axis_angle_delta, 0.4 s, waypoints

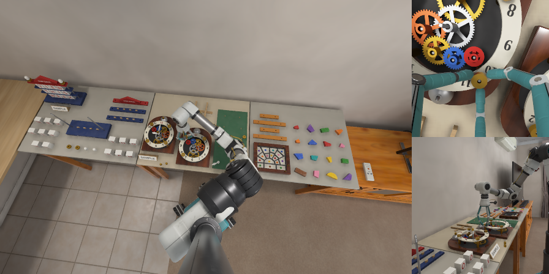R 486 -233 85, 0 0 -100, 85 52 0, 25, tips 0 -19 199, 16 9 200, -17 10 200. Base. Head -39 67. Camera 20 -44 1228, 30 -24 -92, -62 -78 0

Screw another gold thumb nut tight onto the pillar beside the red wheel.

position: -0.1 -0.1 0.0; rotation: 0.00 0.00 1.00 55.9; gripper: 3.1; thumb: 0.0 -0.3 0.0; index: 0.3 0.2 0.0; middle: -0.2 0.2 0.0
base: 0.0 0.0 0.0
